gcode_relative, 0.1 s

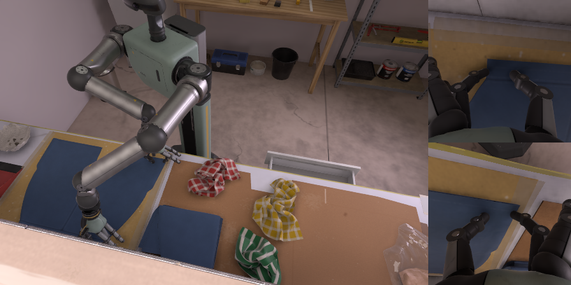R 317 166 870, 8 7 -99, -66 75 0, 37, tips 0 -28 145, 23 102 129, 0 27 146, -23 102 129. L 749 256 871, 35 18 -92, 45 -89 0, 37, tips 0 28 144, 23 -102 129, 0 -27 147, -23 -99 132. Base. Camera 719 837 1979, -48 -38 -79, -63 78 1

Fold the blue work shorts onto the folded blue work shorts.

T1 G91 G1 X0.1 Y-0.3 Z-0.7 A0.0 B0.0 C0.0 S38.1
T2 G91 G1 X0.2 Y-0.2 Z-0.7 A0.0 B0.0 C0.0 S38.1
